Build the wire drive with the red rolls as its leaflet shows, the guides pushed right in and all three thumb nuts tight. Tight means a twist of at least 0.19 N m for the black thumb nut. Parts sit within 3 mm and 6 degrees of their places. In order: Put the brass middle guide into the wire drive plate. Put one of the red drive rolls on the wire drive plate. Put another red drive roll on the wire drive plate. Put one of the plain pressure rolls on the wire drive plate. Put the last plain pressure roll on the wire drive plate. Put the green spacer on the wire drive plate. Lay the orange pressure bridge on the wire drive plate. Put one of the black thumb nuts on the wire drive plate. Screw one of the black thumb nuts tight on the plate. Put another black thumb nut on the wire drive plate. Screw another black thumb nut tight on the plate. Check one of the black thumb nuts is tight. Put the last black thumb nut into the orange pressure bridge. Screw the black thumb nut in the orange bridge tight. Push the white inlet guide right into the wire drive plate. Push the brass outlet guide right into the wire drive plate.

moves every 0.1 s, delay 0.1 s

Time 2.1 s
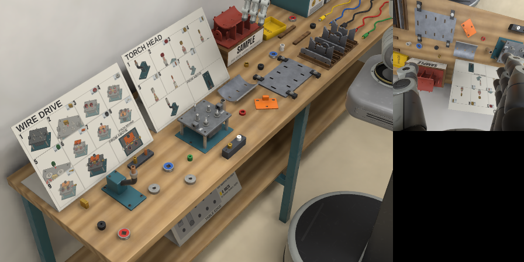C542 R564744685500600500449500414152t500408676i530590678m500590678r470590678e646651634

hold
B499500502
B497500509
B493500518
B489500527
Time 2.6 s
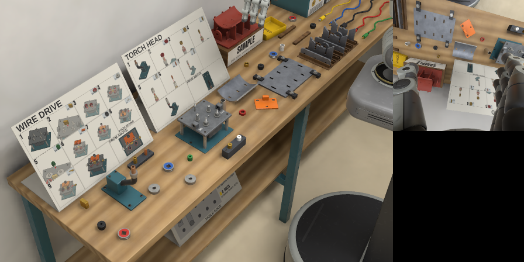C542 R564744683500600500450500413152t500408676i530590678m500590678r470590678e646651634

B486500535
R500499499 B484499544
R500500499 B481499551
R500500498 B478499556
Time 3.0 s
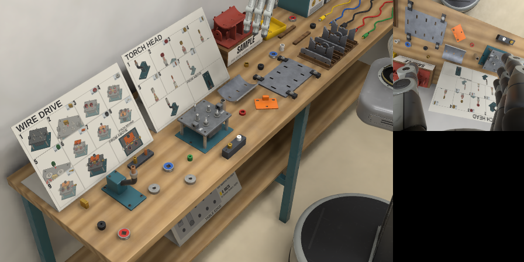C542 R562744665500600500461500408152t500408676i530590678m500590678r470590678e650651628

B475499562
B473498569
B472498574
B471498575
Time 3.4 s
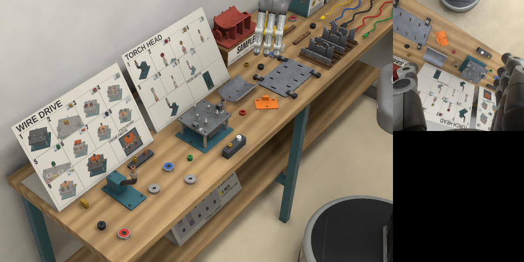C542 R566744636500600500480500402152t500408676i530590678m500590678r470590678e658651617

B469498577
B469498579
B469497581
B469497580
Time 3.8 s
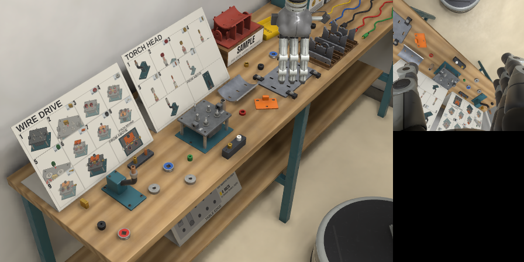C542 R577744603500600500504500400152t500408676i530590678m500590678r470590678e671651607

R500500500 B469498576
B470498574
B472498573
B474498568
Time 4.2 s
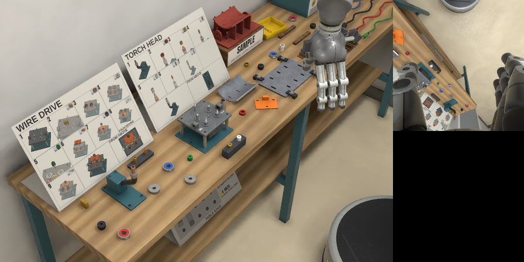C542 R596744574500600500528500404152t500408676i530590678m500590678r470590678e687651600

B476498562
B478498556
B480499549
B483499541
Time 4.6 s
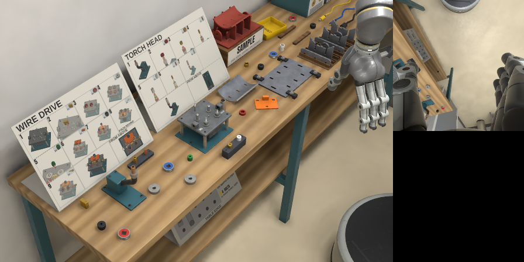C542 R616744554500600500545500411152t500408676i530590678m500590678r470590678e700651597

R499500501 B487499535
R499500501 B490499527
B493499518
R499500501 B497499509
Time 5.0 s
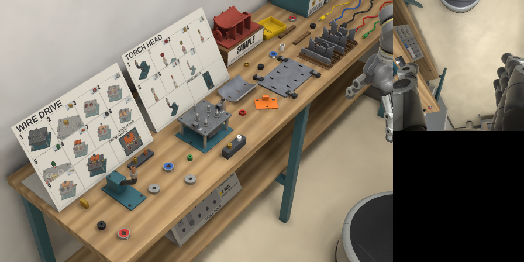C542 R627744546500600500554500416152t500408676i530590678m500590678r470590678e708651597

B501499503
R498501500 B507499501
B515499501
B522499502
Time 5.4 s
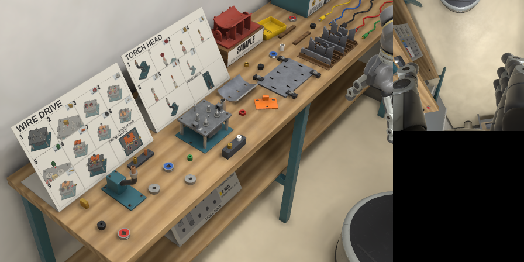C542 R626744546500600500554500416152t500408676i530590678m500590678r470590678e708651596

B529500504
B536500505
B542500504
B547500503
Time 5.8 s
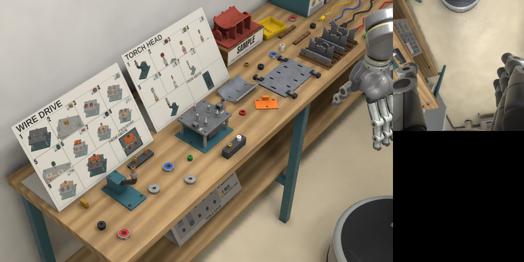C542 R614744538500600500554500416152t500408676i530590678m500590678r470590678e698651589

B552500503
B557500502
B562500502
B565500502
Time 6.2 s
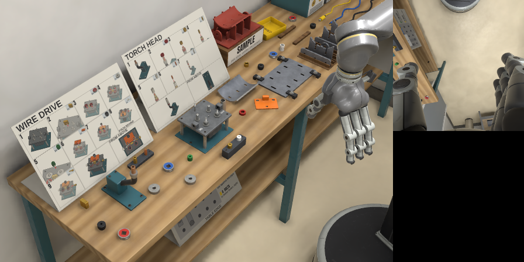C542 R594744525500600500554500416152t500408676i530590678m500590678r470590678e678651577

B567501502
B569501502
B571501500
B571500499
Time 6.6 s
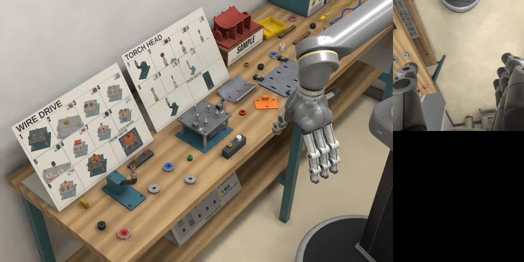C542 R569744508500600500554500416152t500408676i530590678m500590678r470590678e654651561

B570500499
R501499501 B570501500
B567501500
B564500498
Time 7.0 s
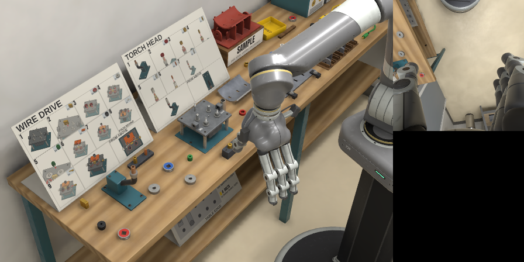C542 R542744491500600500554500416152t500408676i530590678m500590678r470590678e627651544

B561500497
B558500499
B553500499
B548500499
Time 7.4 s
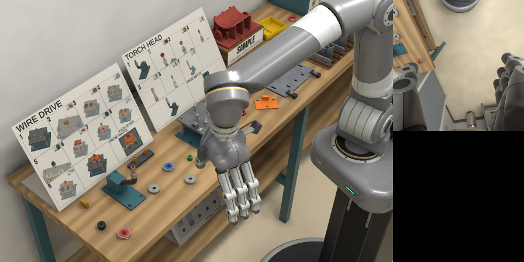C542 R520744477500600500554500416152t500408676i530590678m500590678r470590678e604651529

B542500500
B536500500
B529500499
B522500499
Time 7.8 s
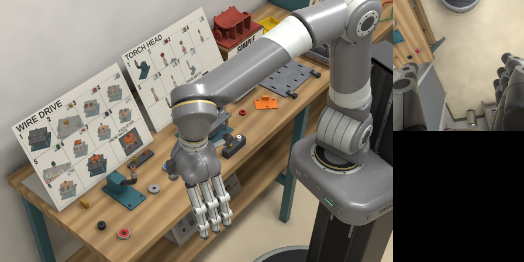C542 R505744468500600500554500416152t500408676i530590678m500590678r470590678e588651519

B515500500
B508500500
hold
hold
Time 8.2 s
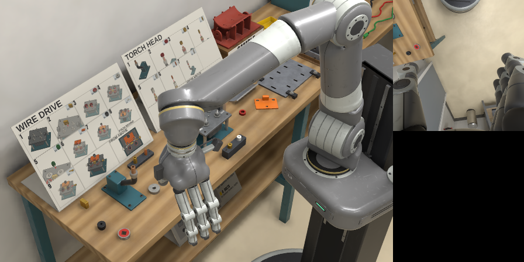C542 R500744465500600500554500416152t500408676i530590678m500590678r470590678e582651515

hold
hold
hold
Ri500502499r500502499
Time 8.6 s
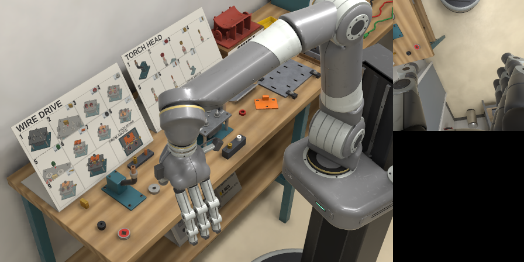C542 R500744465500600500554500416152t500408676i530590678m500590678r470590678e582651515

Ri500511495r500511495
Ri500517491r500517491
Ri500523487r500523487
Ri500521487r500521487
Ri500518487r500518487
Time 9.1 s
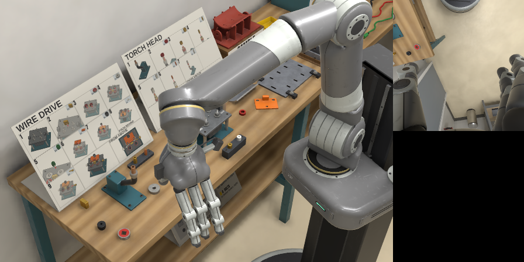C542 R500744465500600500554500416152t500408676i530606670m500590678r470606670e582651515

Ri500511491r500511491
hold
hold
R498496502500501500500t500509500m500492500
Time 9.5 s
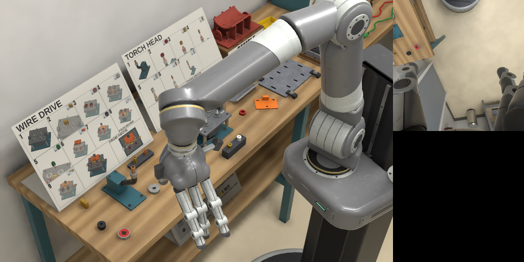C542 R500744465500600500554500416152t500407676i530624658m500590678r470624658e582651515

R494494506500503500500t500512500m500488500
R488500511500505500500t500511500m500489500
R483508516500507500500t500509499m500490499
R480513519499509500500t500508499m500489499
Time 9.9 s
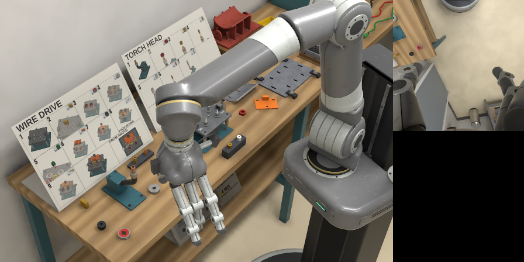C542 R497743468500600500550500413137t500418677i530625657m500579679r470625657e581651515

R478515522499510500500t500507500m500489500
R476516524500510500500t500507500m500488500
R475517523500510500500t500507500m500487500
R475516522499510500500t500507500m500488500
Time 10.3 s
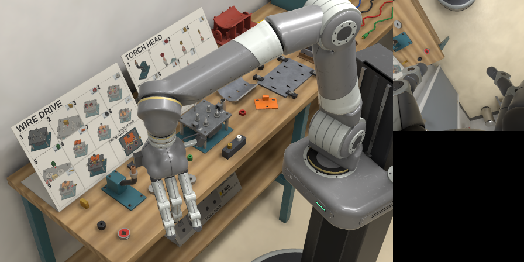C542 R488749477501600499537499407116t500426676i530625657m500566678r470625657e575653513

R476516524499511500500t500508499m500488500
R476516525500511501500t500508499m500488500
R476516524500511501500t500509500m500488500
R476516523499511500500t500509500m500488500
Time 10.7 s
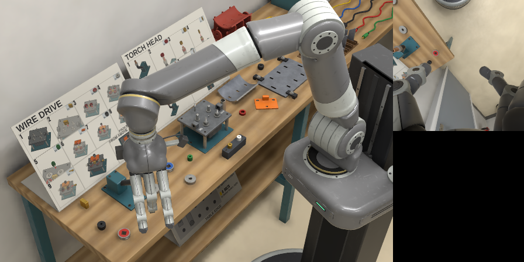C542 R476757487501600499521498402093t500435676i530625657m500551678r470625657e567656510

R475516523499510500500t500510500m500488500
R475516524500510501500t500510500m500488500
R476516523500511501500t500510500m500488500
R477516523499511501500t500512500m500489500
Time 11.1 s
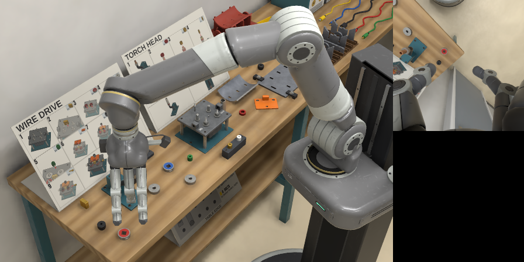C542 R465764498501600498505498400068t500445676i530625657m500537678r470625657e557661508

R476517524499510501500t500512500m500495500e478514497
R475516524500510501500t500512500m500496500
R476516523500511501500t500512500
R476516522499511501500t500512500m500498500
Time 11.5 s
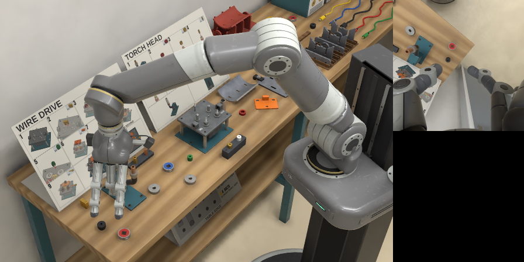C542 R454771508500600497488497401047t500458676i530625657m500528678r470625657e547667507

R476516523499510501500t500505500
R476517523500510501500t500505499i500498502m500491498r500498502
R476517523500510501500t500503500i500501500m500499500r500501500
R476516523500511501500t500504499i500499501m500496499r500499501
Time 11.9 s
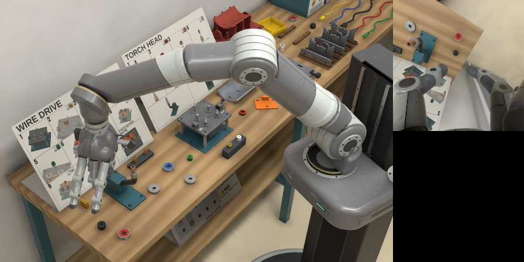C542 R443778518499600496472496404034t500467676i530624657m500525678r470624657e536675509

R476516524500511501500t500509498i500496504m500491497r500496504
R476516524499511501500t500501500i500499500m500502500r500499500
R476517523499510501500t500502501i500503497m500505502r500503497
R477519522500510501500i500504497m500508502r500504497
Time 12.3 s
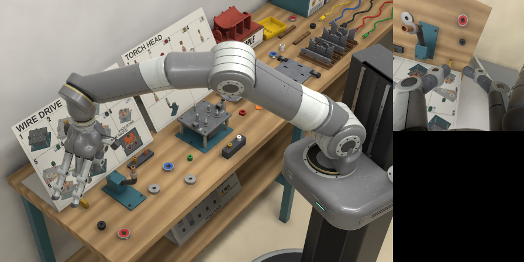C542 R432786528499600496456496410021t500473675i530621660m500518676r470621660e525685512

R479521520500509501500
R481525518500508501500e482526507
R485528515500507501500e484525505
R490528509500504501500e489519504
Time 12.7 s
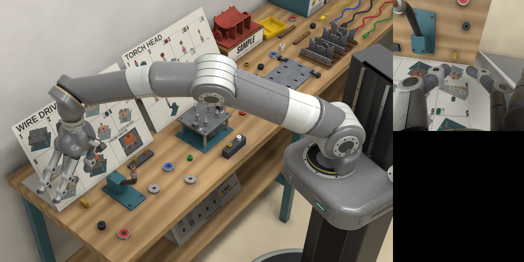C542 R423795537498600496444495418029t500472676i530624657m500525678r470624657e516697517

R495525504e494512503
R499521501e496508500
R500517499500500501500e498506498
R500509499
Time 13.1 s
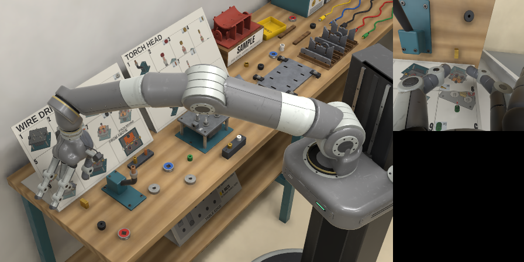C542 R420807540498600496441495420029t500473676i530623658m500526678r470623658e511704518

R501502500
hold
hold
R500510499
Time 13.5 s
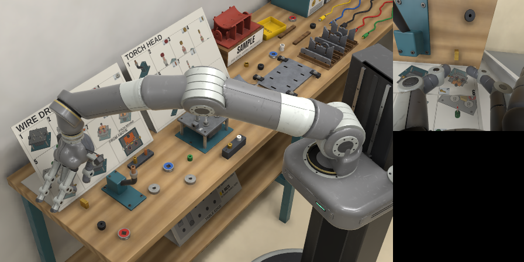C542 R420809540497600496441495420029t500473676i530623658m500526678r470623658e511705518

R500521499
R500527500
R500527501
R501527500
